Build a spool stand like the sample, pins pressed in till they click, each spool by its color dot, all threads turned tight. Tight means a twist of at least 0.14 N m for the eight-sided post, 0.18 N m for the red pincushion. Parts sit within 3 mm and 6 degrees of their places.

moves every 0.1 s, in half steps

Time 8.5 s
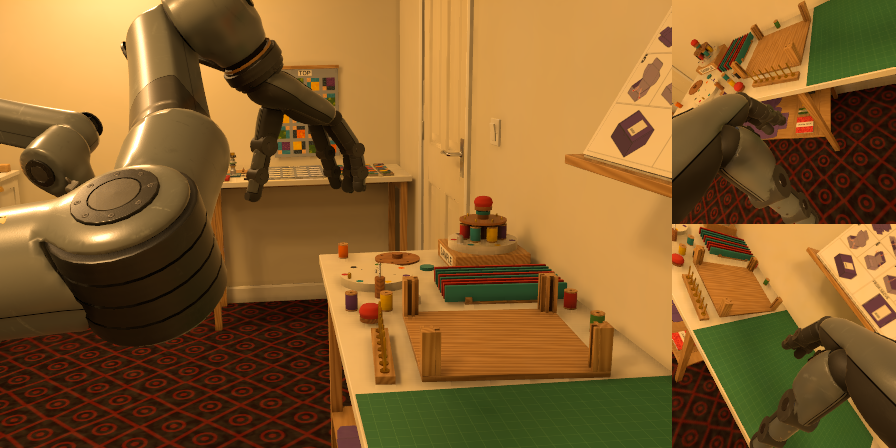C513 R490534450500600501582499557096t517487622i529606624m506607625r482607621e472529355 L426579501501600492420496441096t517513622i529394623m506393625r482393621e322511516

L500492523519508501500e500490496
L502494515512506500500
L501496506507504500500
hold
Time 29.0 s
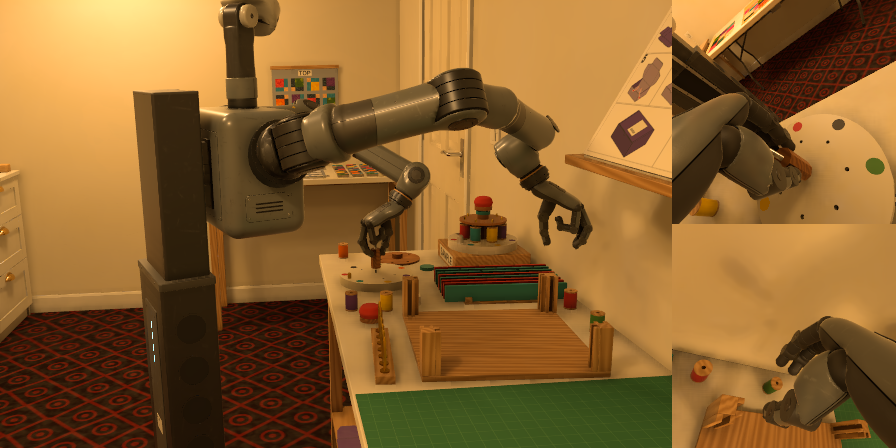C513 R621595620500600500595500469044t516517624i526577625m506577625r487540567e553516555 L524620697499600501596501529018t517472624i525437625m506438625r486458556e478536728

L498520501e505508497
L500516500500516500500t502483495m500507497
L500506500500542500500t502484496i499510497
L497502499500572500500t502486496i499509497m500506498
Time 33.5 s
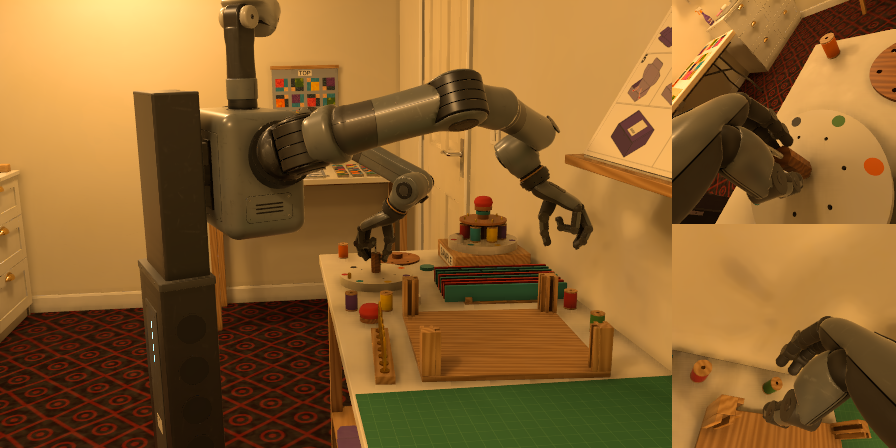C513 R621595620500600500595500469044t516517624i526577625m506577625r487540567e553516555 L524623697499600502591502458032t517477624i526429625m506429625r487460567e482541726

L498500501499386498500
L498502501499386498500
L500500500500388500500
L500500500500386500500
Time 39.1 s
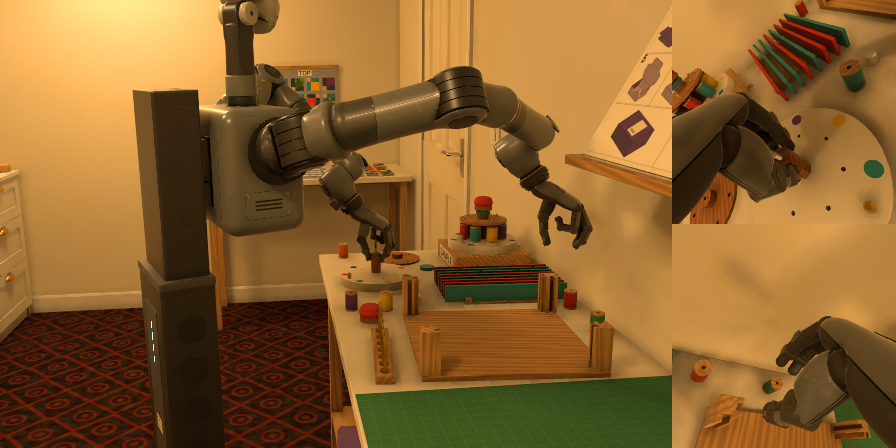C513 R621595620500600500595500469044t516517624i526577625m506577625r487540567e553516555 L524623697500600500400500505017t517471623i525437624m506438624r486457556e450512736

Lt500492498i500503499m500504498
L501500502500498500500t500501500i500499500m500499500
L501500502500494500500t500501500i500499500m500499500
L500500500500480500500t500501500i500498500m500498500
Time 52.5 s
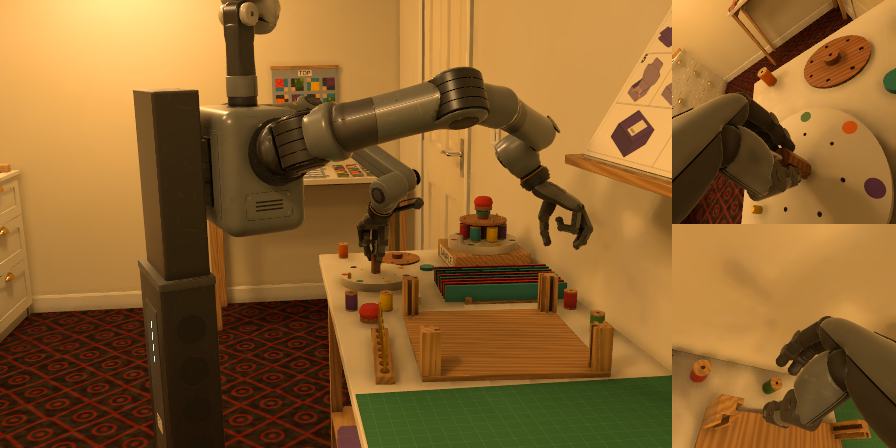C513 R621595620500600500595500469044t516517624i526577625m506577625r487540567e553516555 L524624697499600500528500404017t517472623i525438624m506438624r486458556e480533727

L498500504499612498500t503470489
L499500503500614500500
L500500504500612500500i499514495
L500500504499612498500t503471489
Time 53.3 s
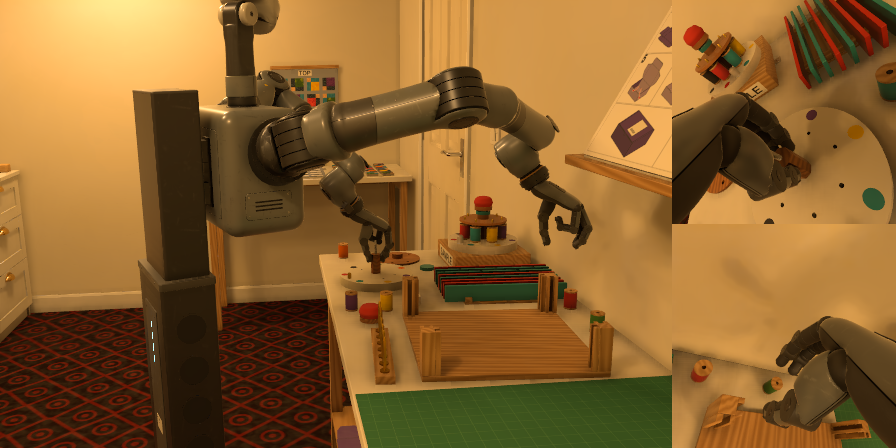C513 R621595620500600500595500469044t516517624i526577625m506577625r487540567e553516555 L524624697499600501402500480017t517471623i525438624m506438624r486458556e454516737

L498500504497574499500e468476500
L499500503497540499500
Lt502472490i499514495
hold
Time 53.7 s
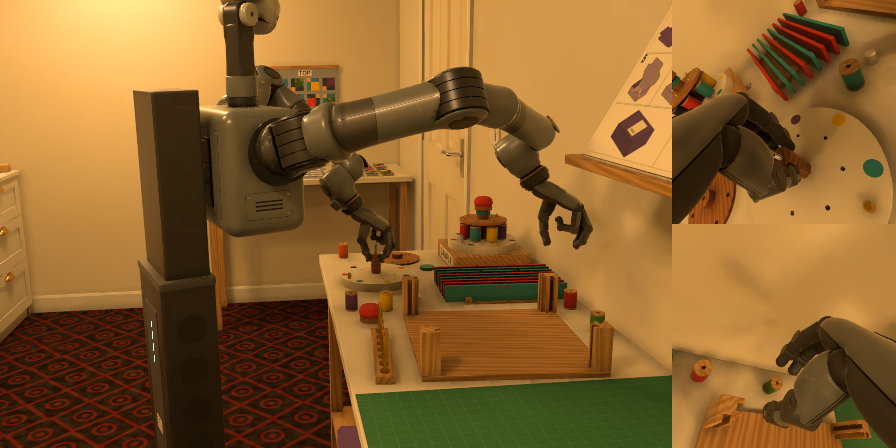C513 R621595620500600500595500469044t516517624i526577625m506577625r487540567e553516555 L524624697500600500400500506017t517471623i525437624m506438624r486458556e450513737

hold
Lt501486496i499507498m500506498
L502500503500498500500t500500499i500501500m500501500
Lt500501500i500499500m500499500
L499500503500494500500t500501500i500498500m500498500
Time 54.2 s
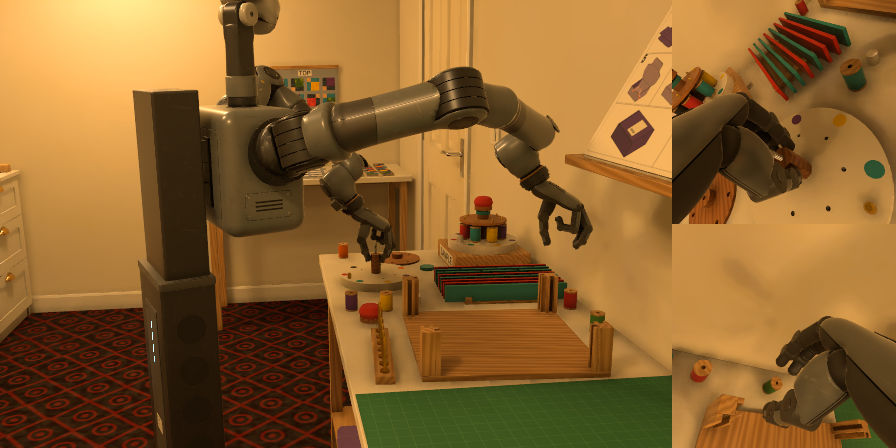C513 R621595620500600500595500469044t516517624i526577625m506577625r487540567e553516555 L524624697500600500400500505021t517474624i525436625m506437625r486458556e450513737

L498500501500478500500t500501500i500498500m500498500
L500500500500458500500t500502500i500498500m500497500
L500500500500426500500t500505500i501494500m500494500r500501504
L502500499500400500500t500504500m500494500r500502506e554538497
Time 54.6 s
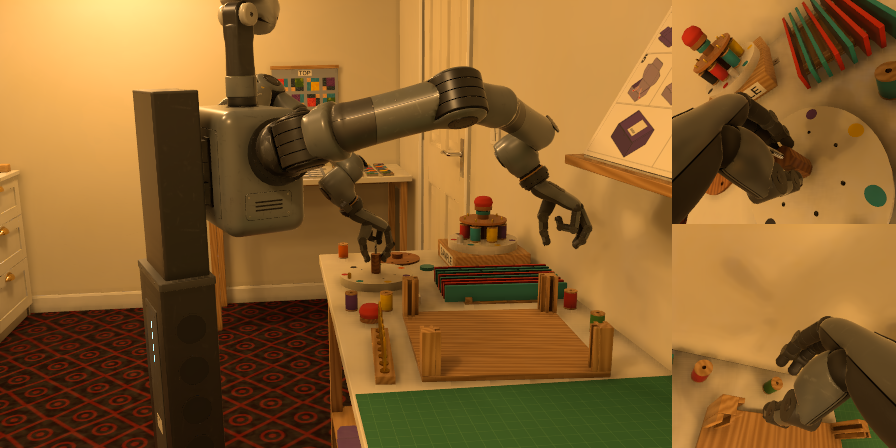C513 R620594620500600500595500469044t516517624i526577625m506577625r487540567e553516555 L524624698499600500407499464029t517477624i526431625m506432625r487458558e450518738

L503500498502388499500t500502500r500502508
L503500498502386499500i500499500
L502500499503386501500r500500504
L500500500503386501500e579546466
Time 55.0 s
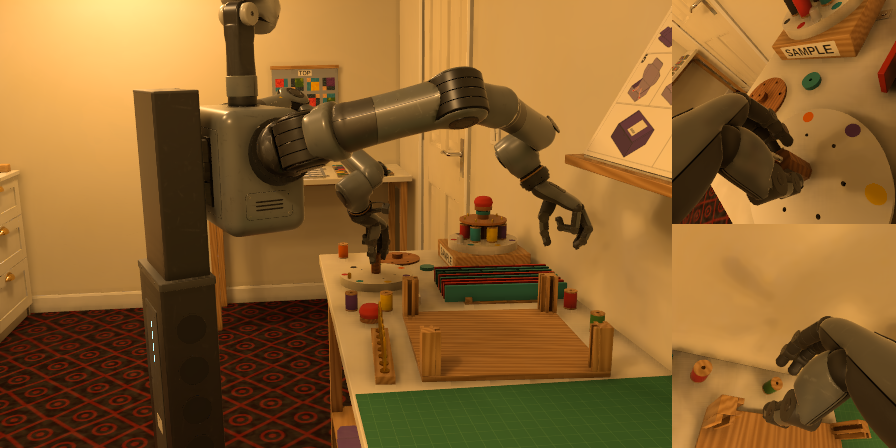C513 R621595620500600500595500469044t516517624i526577625m506577625r487540567e553516555 L524624698500600500465500406033t517478623i526429625m506429625r487460566e467528734

L500500500501386502500
L500500500500386500500r500500501
L500498500500386500500
L499500498501384502500e533528477
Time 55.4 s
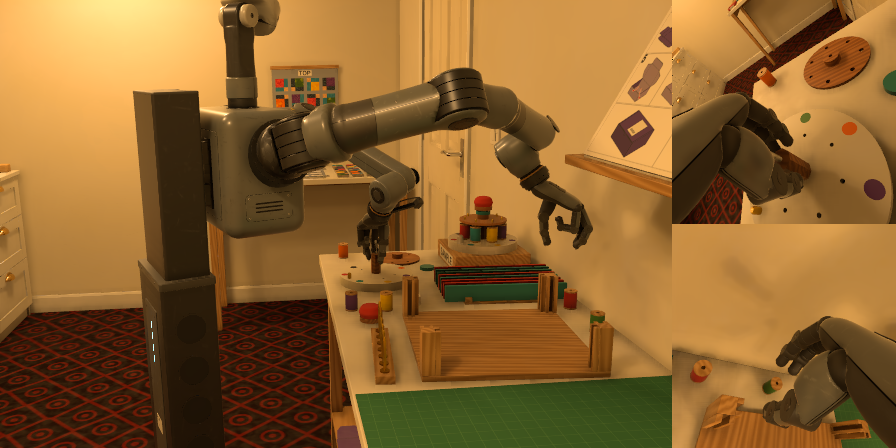C513 R621595620500600500595500469044t516517624i526577625m506577625r487540567e553516555 L524624698500600500548500412033t517478624i526429625m506429625r487460567e478538729

L500502500501386502500e526510481
L500500500502388499500e515510487
Re500500500 L500500500502386499500
L500500500499386498500e484526512
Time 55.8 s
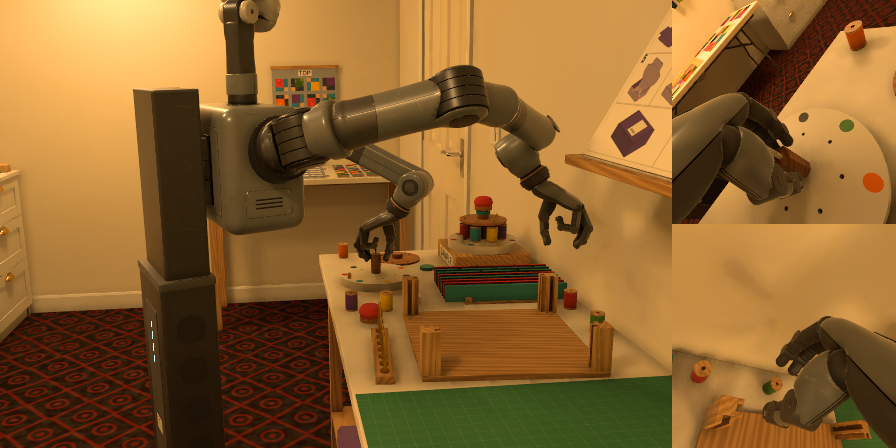C513 R621595620500600500595500469044t516517624i526577625m506577625r487540567e554515555 L524624697500600500597500478033t517478624i526429625m506429625r487460567e481542726

L497502502499386498500
L501498502499386498500
L498500501500388500500
L497500499500386500500
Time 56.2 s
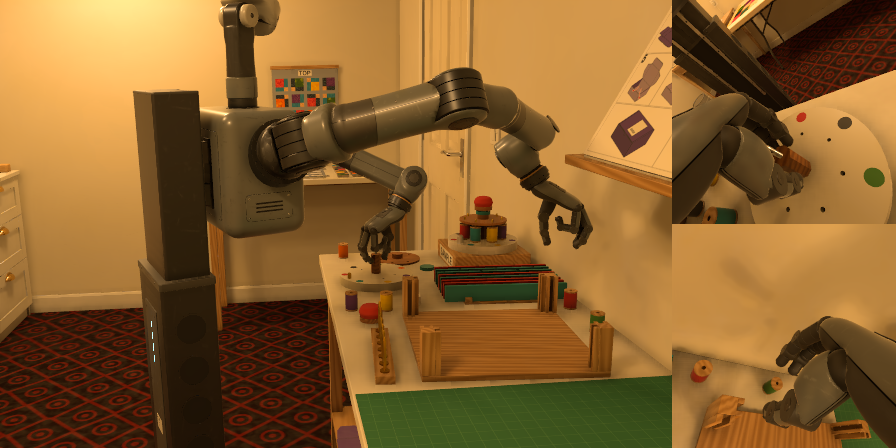C513 R621595620500600500595500469044t516517624i526577625m506577625r487540567e553516555 L524624698499600500581500558033t517478624i526429625m506429625r487460567e472547731

L497500499499386498500e415520537
L498500501499386498500
L498500501501386497500
L499500498501386497500
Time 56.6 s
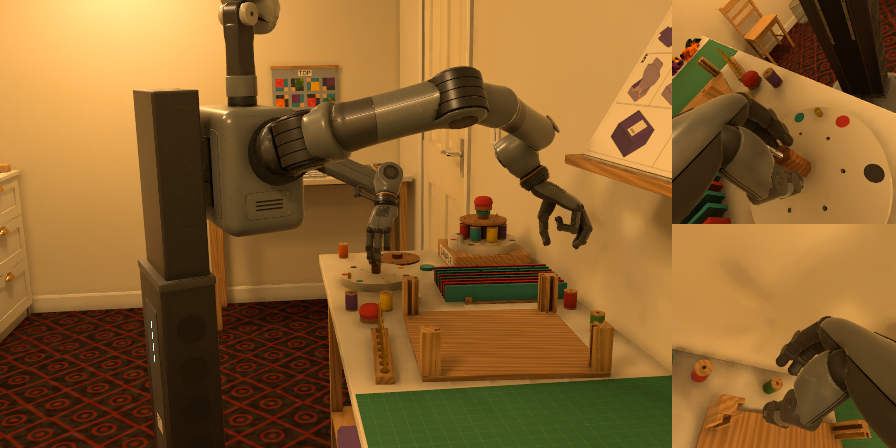C513 R621595620500600500595500469044t516517624i526577625m506577625r487540567e553516555 L524624698499600500510500600033t517478624i526429625m506429625r487460567e454549739

L498500497501386497500
L499500498499390498500
L499498498499404498500
L499498498501426497500
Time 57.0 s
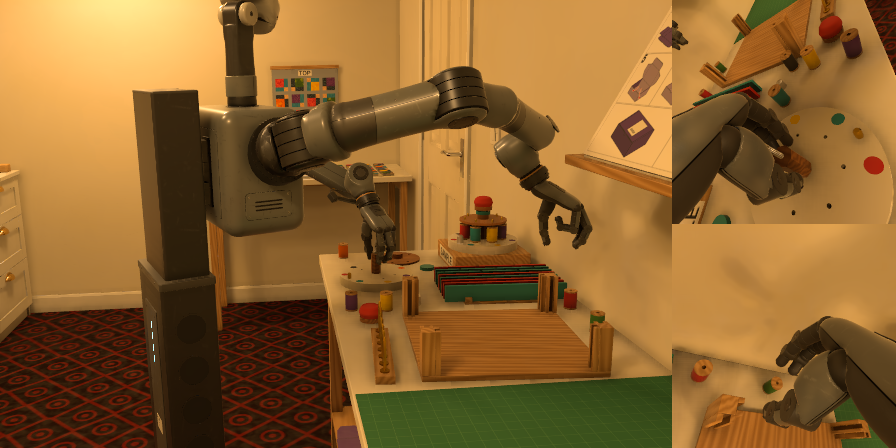C513 R621595620500600500595500469044t516517624i526577625m506577625r487540567e553516555 L524624698499600500439500579033t517478624i526429625m506429625r487460567e437543742

L500498496501458497500
hold
hold
hold
Lt500497500i500503500m500503500
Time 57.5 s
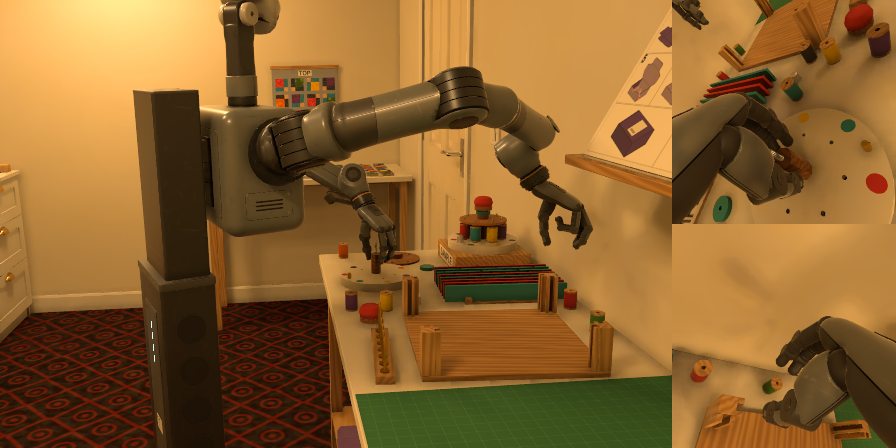C513 R621595620500600500595500469044t516517624i526577625m506577625r487540567e553516555 L524624697500600500430500572033t517478624i526429625m506429625r487460567e434541742

L497498499500502500500t500492500i499506500m500505500
Lt500490500m500505500
Lt500496500i499506500m500505500
Lt500502500i500505500m500505500
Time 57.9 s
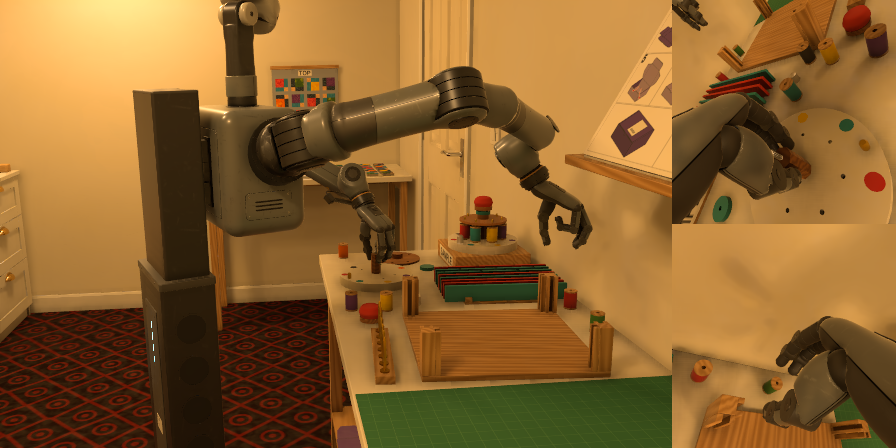C513 R621595620500600500595500469044t516517624i526577625m506577625r487540567e553516555 L524624698500600500431500572022t517473624i525435625m506434625r487460567e434541742

L502500499500506500500t500493498i500504499m500503499
L500500500500528500500t502477493i499509497m500508496r500500497
L498500501500554500500t504464485i499515494m500513493
L500500500500582500500t505462483i499518493m500515493r500500497
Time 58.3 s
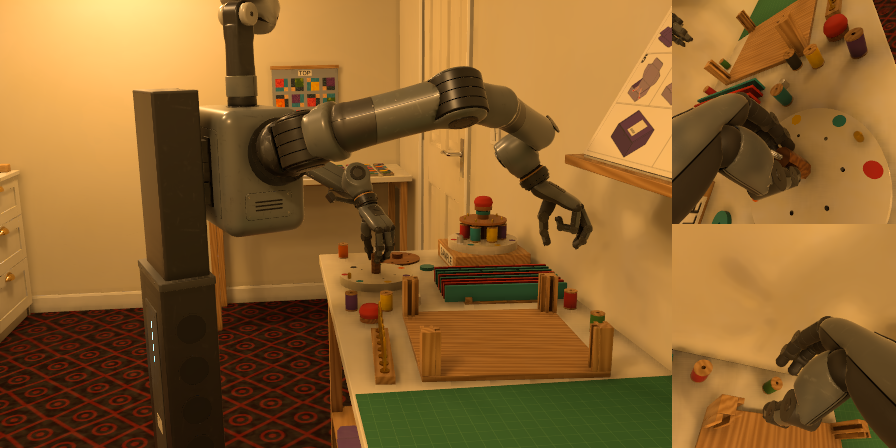C513 R621595620500600500595500469044t516517624i526577625m506577625r487540567e553516555 L523624698500600500446500584017t517471623i525437625m506437624r487460564e436543742

L499500498500602500500t505463483i498519493m500516493r500500497e576528491
L499500498500610500500m500517492r500500497
L499500498500612500500r500500497
L499500498500612500500t505466485i499518493m500515493r500500497
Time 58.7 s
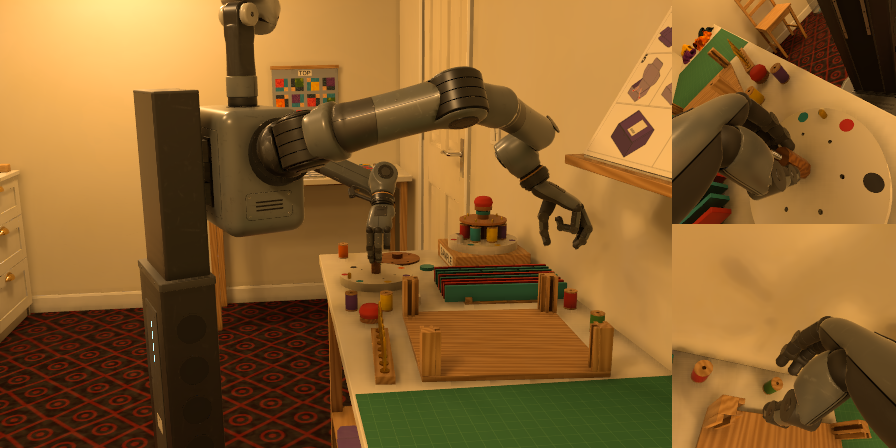C513 R621595620500600500595500469044t516517624i526577625m506577625r487540567e553516555 L523624698500600500521500598017t517470623i525437625m506437624r487460561e453549739

L499500498501610502500t504468487i499516494m500514494
L497500499503612501500t504470488i499515495r500499497
L497500499503612501500t504471489m500512495
L498500501501612502500t504472489i499514495
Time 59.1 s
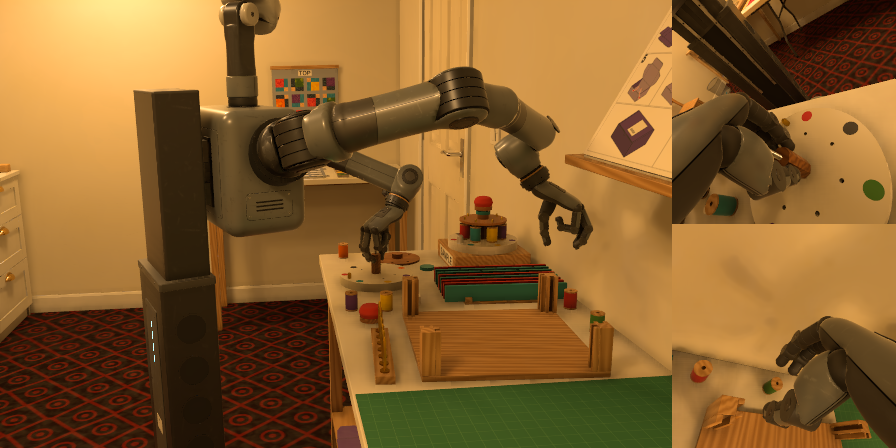C513 R621595620500600500595500469044t516517624i526577625m506577625r487540567e553516555 L524624698501600500586500552017t517470623i525437625m506437624r487459558e470549732

L497500502501612502500t503473490i499513495m500511495r500499499
L497500502502612499500t503474490e540468477
L497500502502612499500r500499499
R498498501 L496500505503610501500t504472489
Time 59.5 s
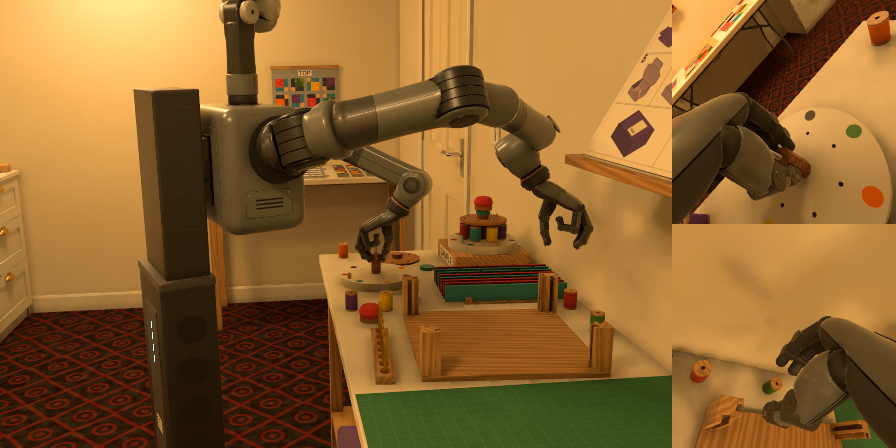C513 R621595620500600500595500469044t516517624i526577625m506577625r487540567e553515555 L524624698501600499596499472017t517471623i525437624m506437624r487458556e479543727

L496498505501612502500t504470488i499514495m500512495
L499500505501612502500t504467486i499515494m500513494
L497500506502608499500t504466486i499516494m500514494
L497498506502592499500
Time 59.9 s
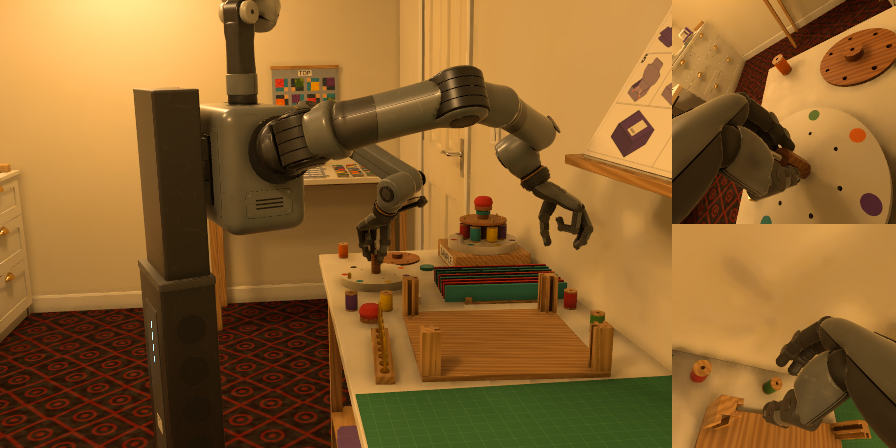C513 R621595620500600500595500469044t516517624i526577625m506577625r487540567e554515555 L524624697500600499546499411017t516471623i525438624m506437624r486458556e480535727

L497498506503572501500
L497500506501542502500
Lt505468487i499514495m500512494
L497498506
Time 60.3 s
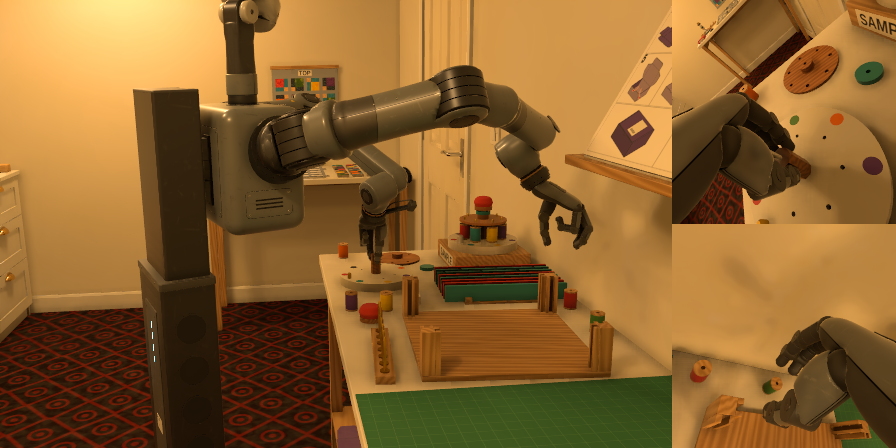C513 R621595620500600500595500469044t516517624i526577625m506577625r487540567e554515556 L524624697499600499513499401017t516471623i525438624m506437624r486458556e478531729

Lt504469488m500512495
Lt503476492i499510497m500509496
L497500506502498499500t501492498i500504499m500503499
Lt500501500i500499500m500499500
Lt500501500
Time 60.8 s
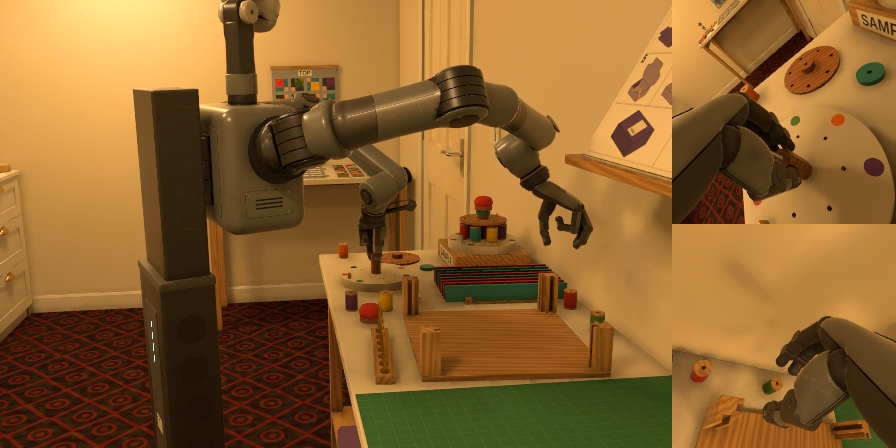C513 R621595620500600500595500469044t516517624i526577625m506577625r487540567e554515556 L524624698499600500514500401021t517474624i525437624m506437624r486458556e478531729

L499500505500496500500t500500499i500498500m500498500
L499500503500484500500t500500499i500497500m500497500
L499500503502468499500t500503499i501494500m500494500r500501502
L499500503501446497500t500503500m500494500r500501505
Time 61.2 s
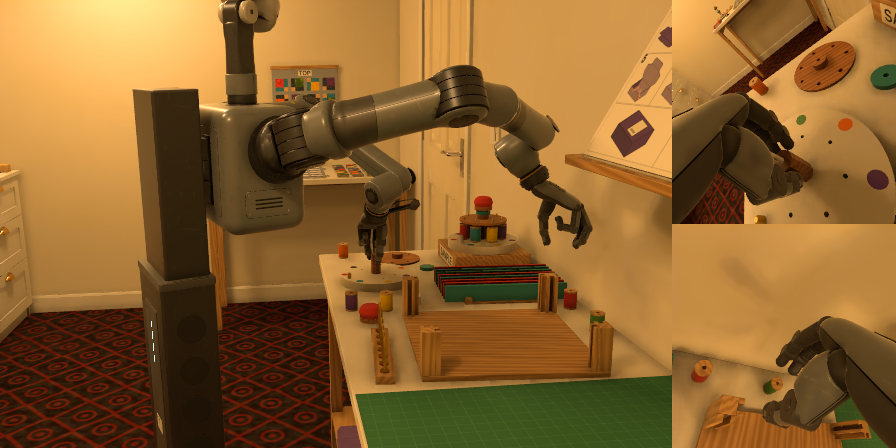C513 R621595620500600500595500469044t516517624i526577625m506577625r487540567e554515556 L524624698500600500530500405029t517478623i525432624m506432624r487458557e479533728

L499500503499430498500i500496500r500502506
L500500500500432500500t500500501r500502506
L500500500501446502500t500499500r500501505
L500500500500470500500r500500504
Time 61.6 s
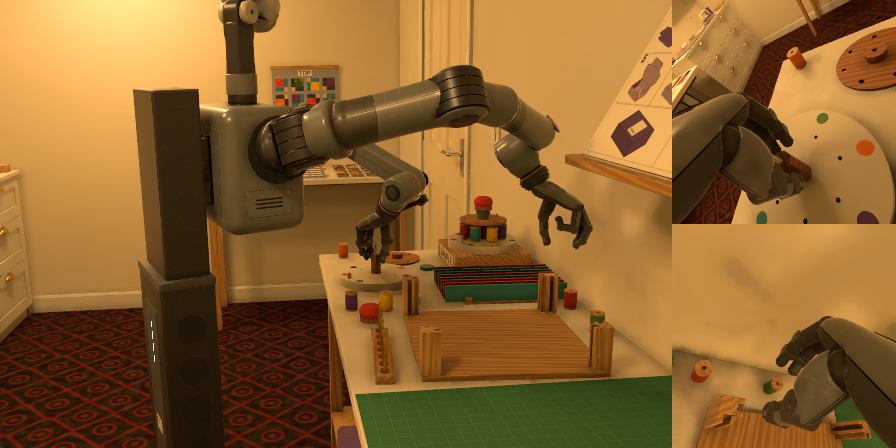C513 R621595620500600500595500469044t516517624i526577625m506577625r487540567e554515556 L524624698499600500569500427032t517478624i526430624m506429624r487460565e480538727

R499500498
hold
Li500499500
Lt500497500i500501500m500502500
L499500498t500492500i499507500m500507500
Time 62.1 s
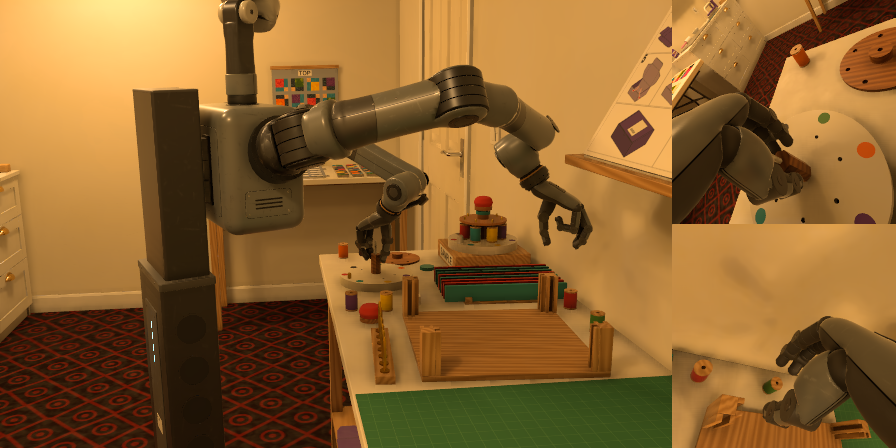C513 R621595620500600500595500469044t516517624i526577625m506577625r487540567e554515555 L524624698500600500570500428032t517477623i526429624m506430624r487460566e480539727

L500500496500502500500t500496499i500501500m500501500
Lt502481495i499507498m500507498r500500498
Lt504466486i499514495m500513494r500500497
Lt506457477i498521492m500519490r500500497
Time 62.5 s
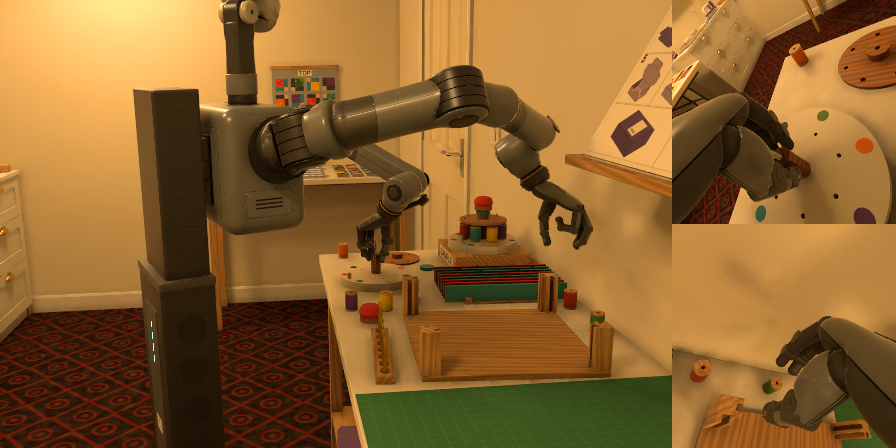C513 R621595620500600500595500469044t516517624i526577625m506577625r487540567e554515555 L524624697500600500569500428018t518470622i525436623m506435623r487460565e481539726

L497498502500504500500m500518491r500500497
L495498503500524500500t506458477i498521492m500521490r500500497
R498498504 L496498505500550500500r500500497
L496498505500576500500r500500497
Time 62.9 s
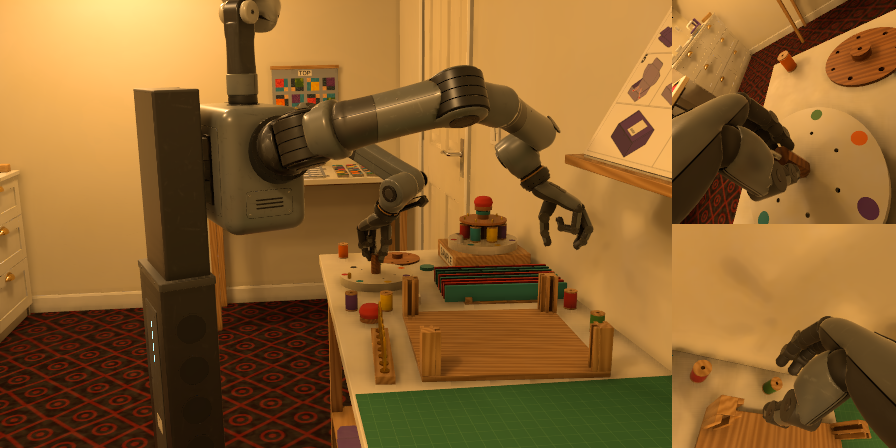C513 R621595620500600500595500469044t516517624i526577625m506577625r487540567e554515555 L524624697500600499555500416016t517469622i525437623m506436623r487460561e480537727

R498498501 L496500505500592500500
L498500504500600500500i498520492m500520490r500499498e476450514
L498500504500602500500
L499500505500598500500t506459478i498519493m500519491r500499498
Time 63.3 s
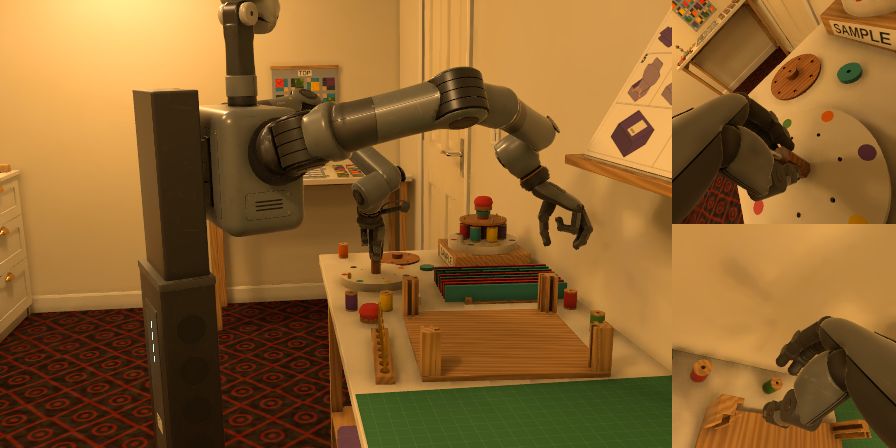C513 R621595620500600500595500469044t516517624i526577625m506577625r487540567e553516555 L524624697500600499497499400016t517469623i525437623m506436623r487459558e475528730

L500500504500592500500
R498500501 L500500504500584500500t505460479i499518493r500499499
L500500504500574500500
L502500503500564500500t503461480m500517492r500499500
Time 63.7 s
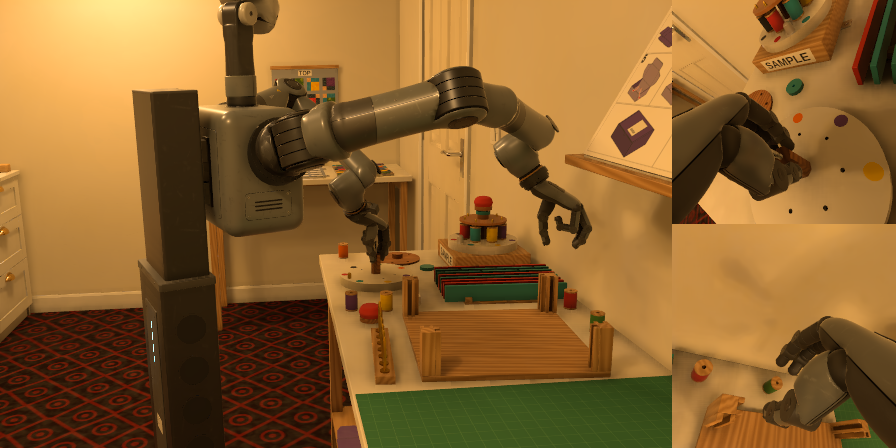C513 R620594620500600500595500469044t516517624i526577625m506577625r487540567e553516555 L524624697500600500433499426016t521469623i525436624m506437623r487458557e464521734

L501500502500558500500t501462480
L503500501500556500500t500462481i499518493m500516492
L503500501499554498500t499463481
L501500502499548498500
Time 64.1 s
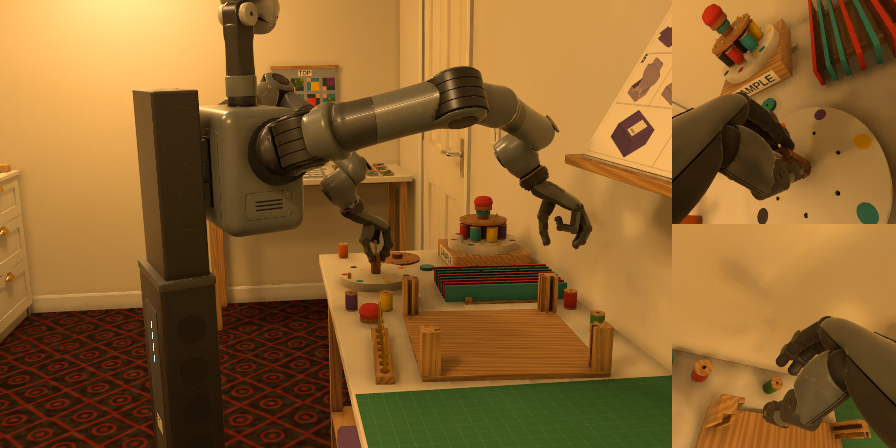C513 R620595620500600500595500469044t516517624i526577625m506577625r487540567e553516555 L524624697500600500409500458015t523468622i525437624m506437623r486457557e456518737

L501500502499540498500
L501500502500526500500t496464482
hold
hold
